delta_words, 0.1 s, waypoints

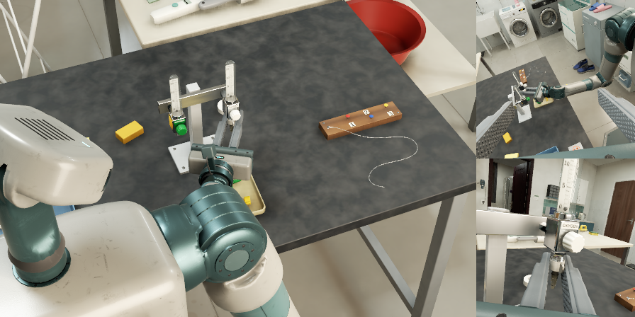R -22 1190 1279, 18 0 98, 98 0 -18, 18. L -477 745 917, 84 51 17, 13 11 -99, 128. Camera 1329, -1 72 70, 100 1 0

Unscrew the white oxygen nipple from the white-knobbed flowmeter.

R left 1 down 2 ccw 1 close 18 L right 0 tipaway 0
